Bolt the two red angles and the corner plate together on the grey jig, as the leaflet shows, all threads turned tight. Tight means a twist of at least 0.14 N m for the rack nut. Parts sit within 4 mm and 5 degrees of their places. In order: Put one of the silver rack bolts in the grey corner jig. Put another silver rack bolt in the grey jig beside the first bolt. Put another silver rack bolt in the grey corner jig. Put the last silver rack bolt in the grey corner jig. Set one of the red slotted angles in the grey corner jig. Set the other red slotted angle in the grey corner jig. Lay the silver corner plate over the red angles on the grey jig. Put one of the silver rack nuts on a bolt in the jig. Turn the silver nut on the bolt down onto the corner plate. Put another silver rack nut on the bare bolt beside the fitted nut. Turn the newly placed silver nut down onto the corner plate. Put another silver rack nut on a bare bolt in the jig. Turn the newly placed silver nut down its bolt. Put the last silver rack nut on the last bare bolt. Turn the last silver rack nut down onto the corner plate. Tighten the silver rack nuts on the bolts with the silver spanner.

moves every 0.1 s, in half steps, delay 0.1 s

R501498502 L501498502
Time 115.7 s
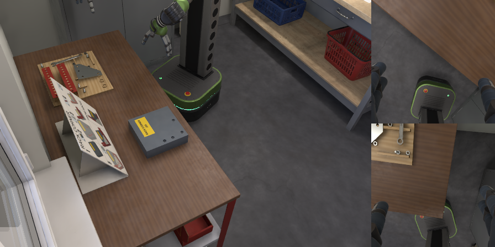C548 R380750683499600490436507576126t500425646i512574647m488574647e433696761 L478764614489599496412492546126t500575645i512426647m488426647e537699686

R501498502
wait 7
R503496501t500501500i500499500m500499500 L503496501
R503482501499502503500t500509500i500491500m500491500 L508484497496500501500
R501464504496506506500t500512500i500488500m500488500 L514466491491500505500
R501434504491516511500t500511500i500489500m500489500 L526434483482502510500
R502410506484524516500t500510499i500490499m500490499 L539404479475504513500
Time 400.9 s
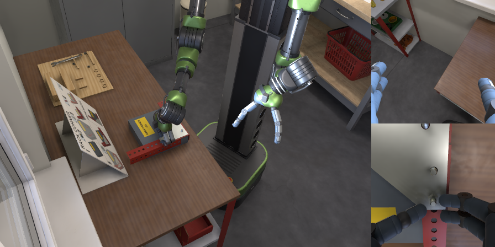C548 R491788485500600499558499419015t500483629i512516631m488516630e518708553 L570714435473577442416511553126t500575645i512426647m488426647e612725523

R499458503
R501468502
hold
hold
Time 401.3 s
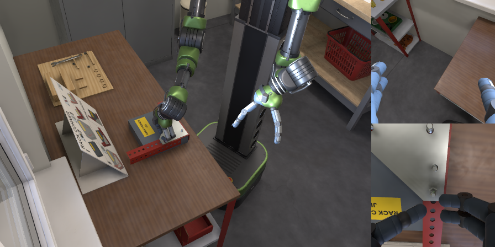C548 R491782485500600499560499420015t500483629i512516631m488516630e519710555 L569714435473577442416511553126t500575645i512426647m488426647e612725523

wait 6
R501500502
hold
hold
R501498502
hold
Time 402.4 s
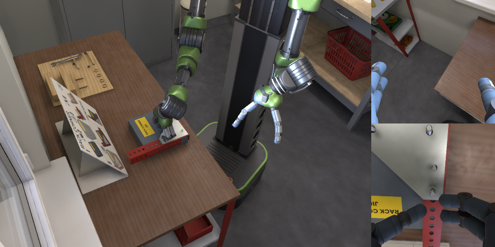C548 R491782485500600500560500420015t500483629i512516631m488516630e519710555 L569714435473577442416511553126t500575645i512426647m488426647e612725523

hold
R496492508494500502500
R490486516487500506500
R477482537476500510500
R459480562469500514500
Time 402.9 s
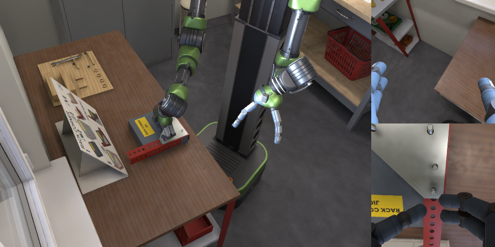C548 R490781486499600496560498420015t500483629i512516631m488516630e519711556 L569714435473577442416511553126t500575645i512426647m488426647e612725523

R438482592471502514500
R421484612479502513500
R410490622484504514500
R407494628485504518500
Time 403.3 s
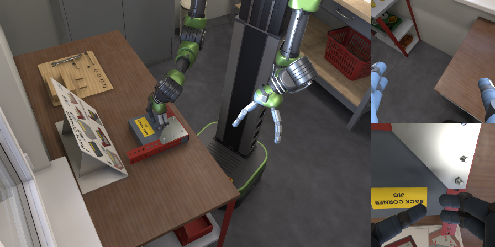C548 R481778498492598482560491420015t500483629i512516631m488516630e521720574 L569714435473577442416511553126t500575645i512426647m488426647e612725523

R407498628480504523500
R408498629475504532500
R410500629473506539500
R410500631474506542500
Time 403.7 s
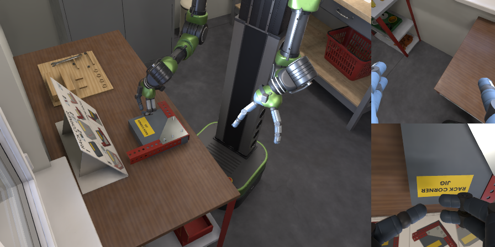C548 R466778516480594472559489420015t500483629i512516631m488516630e524725593 L569714435473577442416511553126t500575645i512426647m488426647e612725523

R410498629480508542500
R410498629488508540500
R407500626498510532500
R407500626506510525500
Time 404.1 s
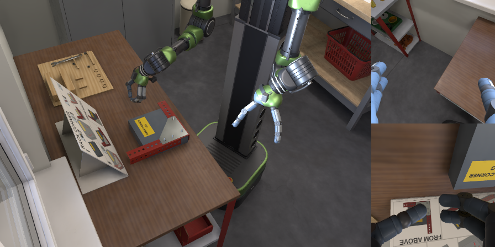C548 R454778533463586464559492419015t500483629i512516631m488516630e532726611 L569714435473577442416511553126t500575645i512426647m488426647e612725523

R406500624513512519500
R407500626518512515500
R404498624519512513500
R404500624520512510500
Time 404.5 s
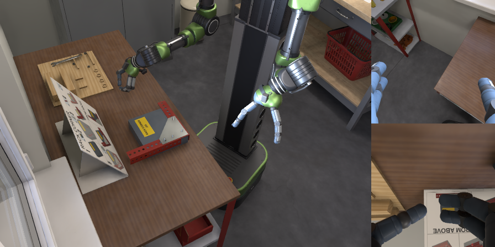C548 R439777552451582470555501416015t500483629i512516631m488516630e537726614 L569714435473577442416511553126t500575645i512426647m488426647e612725523

R402498625521512506500
R402500625523510499500
R400498626523510488500
R400498626524508477500
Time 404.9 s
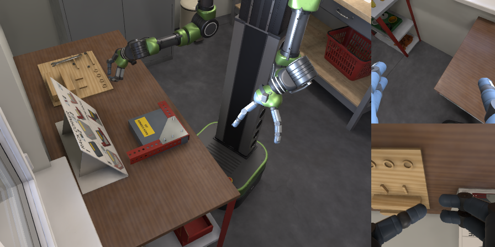C548 R424777570447583481550512414015t500483629i512516631m488516630e536726611 L569714435473577442416511553126t500575645i512426647m488426647e612725523

R398496626522508465500
R398496626522508457500
R398496624518506452500
R398498624515506449500
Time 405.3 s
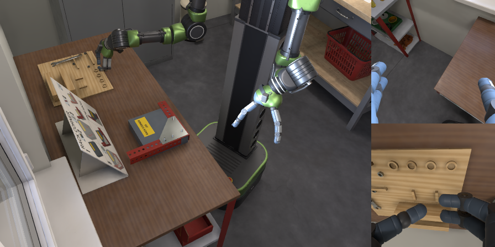C548 R407778591462592494549514414015t500483629i512516631m488516630e523726605 L569714435473577442416511553126t500575645i512426647m488426647e612725523

R400510624509504451500
R405524620505504452500
R418554607503502459500
R432576588502502468500
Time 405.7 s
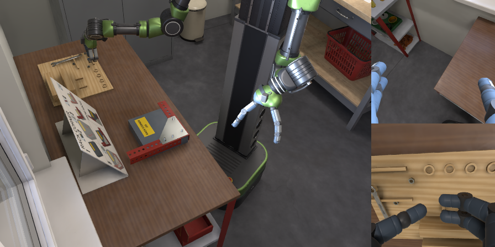C548 R394780608484599499550507414015t500483629i512516631m488516630e497721603 L569714435473577442416511553126t500575645i512426647m488426647e612725523

R457582561501502478500
R478572535
R495546516
hold
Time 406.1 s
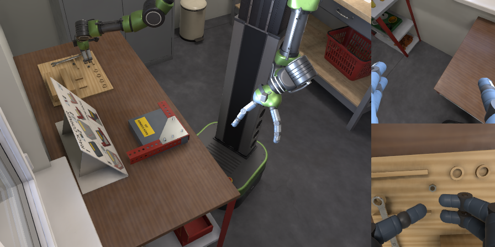C548 R385792619500600500549500413015t500483629i512516631m488516630e477710606 L569714435473577442416511553126t500575645i512426647m488426647e612725523

R504508501
hold
hold
hold
hold
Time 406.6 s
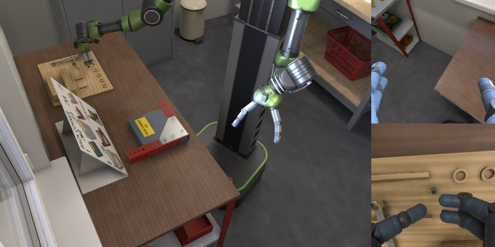C548 R385794619500600500549501413015t500483629i512516631m488516630e475709606 L569714435473577442416511553126t500575645i512426647m488426647e612725523

hold
R504496499
hold
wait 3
R504508499
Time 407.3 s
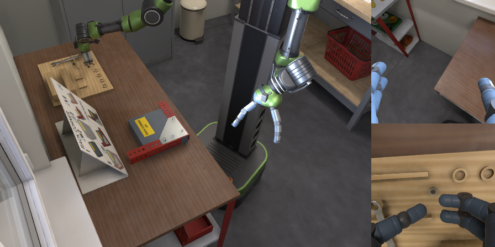C548 R385794619500600500549501413015t500483629i512516631m488516630e476709606 L569714435473577442416511553126t500575645i512426647m488426647e612725523

R504520499
R504534499498500501500
R504542499
R502542499
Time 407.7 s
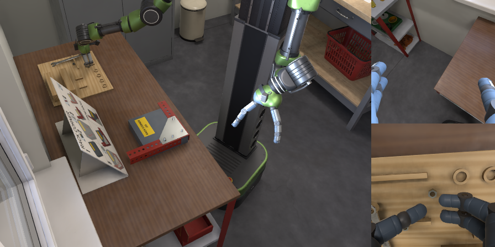C548 R385797619500600500549501413015t500483629i512516631m488516630e474708606 L569714435473577442416511553126t500575645i512426647m488426647e612725523

R503536501
R503522501
hold
R504502501500500500500
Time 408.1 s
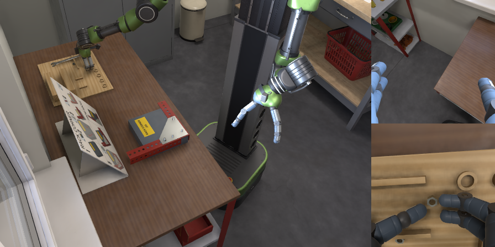C548 R385803619500600500549500413015t500483629i512516631m488516630e470705606 L569714435473577442416511553126t500575645i512426647m488426647e612725523

hold
hold
Rt500504500i500496500m500496500
R502498499t500505500i500495500m500495500
Rt500505500i500495500
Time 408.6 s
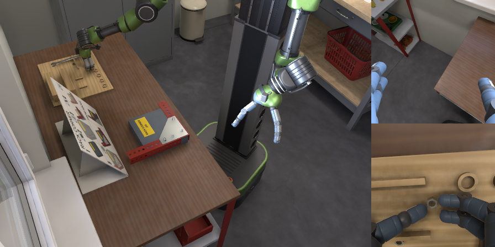C548 R385803619500600500549500413014t500484630i512515631m488515630e469705606 L569714435473577442416511553126t500575645i512426647m488426647e612725523

Rt500505500i500495500m500495500
Rt500500499i500500499m500495500
Rt500499499i500500499m500495500
Rt500499500m500495500
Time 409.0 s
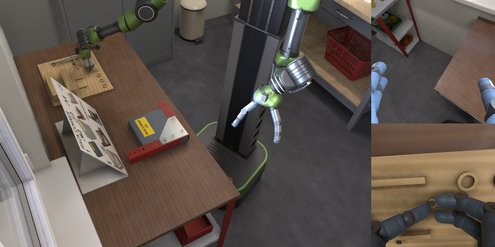C548 R385803619500600500549500413004t500488629i512512631m488508630e469704606 L569714435473577442416511553126t500575645i512426647m488426647e612725523

Rt500502500i500498500m500500499
Rt500505498i500497499m500500499
hold
Ri500496499
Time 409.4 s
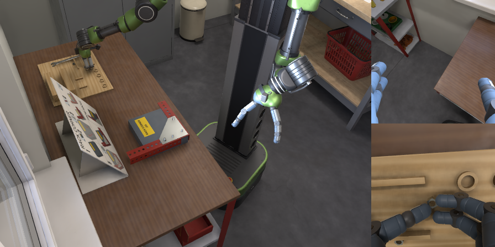C548 R385803619500600500549500413002t500490629i512512631m488506630e469704606 L569714435473577442416511553126t500575645i512426647m488426647e612725523

hold
Rt500503499i500496498m500499499
Ri500495498
Rt500504498m500498499
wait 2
R503488501
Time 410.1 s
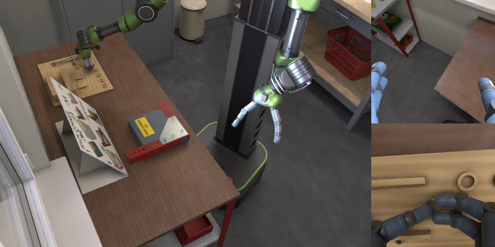C548 R385803619500600500549500413001t500490628i512512631m488505629e469704606 L569714435473577442416511553126t500575645i512426647m488426647e612725523

R503472501
R504442499499496504500
R508412493497492511500
R522388482499486522500t500504498i500494497
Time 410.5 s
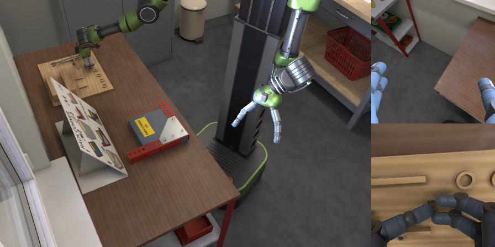C548 R385800619500600500549500413000t500491628i512512631m488504628e472707606 L569714435473577442416511553126t500575645i512426647m488426647e612725523

R538376468497484530500
R557384450498480539500
R572402432500478544500
R586432415501476546500
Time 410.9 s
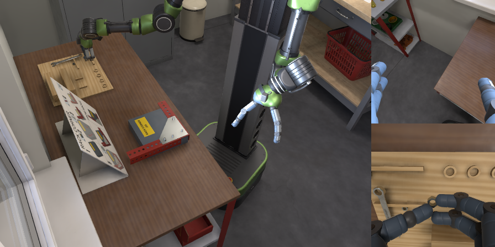C548 R387786616489599499554505416000t500491628i512512631m488504628e492718605 L569714435473577442416511553126t500575645i512426647m488426647e612725523

R596456403501474546500
R602478395500472538500
R605488390497470530500
R606494387497470518500
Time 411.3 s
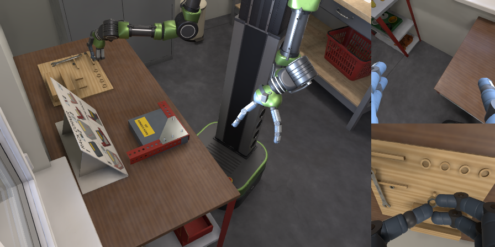C548 R401775602465593496563520425000t500491628i512512631m488504628e517726605 L569714435473577442416511553126t500575645i512426647m488426647e612725523

R605498385496468506500
R603500386496468495500
R603500386496468489500
R601500386498470488500
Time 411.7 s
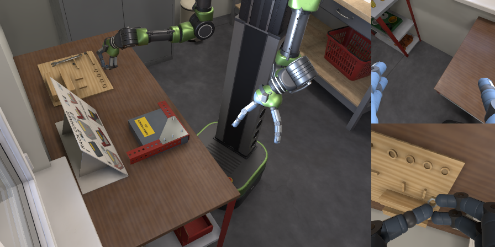C548 R417775584460591488572524435000t500491628i512512631m488504628e533726608 L569714435473577442416511553126t500575645i512426647m488426647e612725523

R603500386498472488500
R602504388499476492500
R600510393499480496500
R581516412500484500500
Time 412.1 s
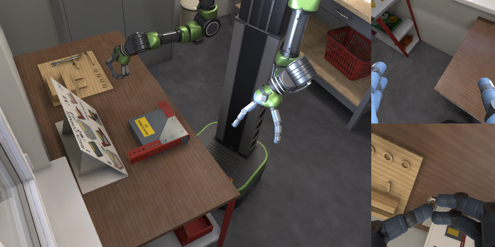C548 R432775567467593483582519446000t500491628i512512631m488504628e539726613 L569714435473577442416511553126t500575645i512426647m488426647e612725523

R561522436
R536518463498492501500
R517512482498496501500
hold
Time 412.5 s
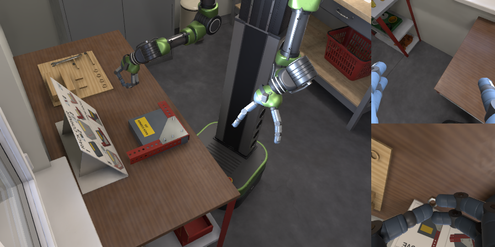C548 R443777555468593481586520452000t500491628i512512631m488504628e540726616 L569714435473577442416511553126t500575645i512426647m488426647e612725523

R504502499
R503500501
hold
hold
hold
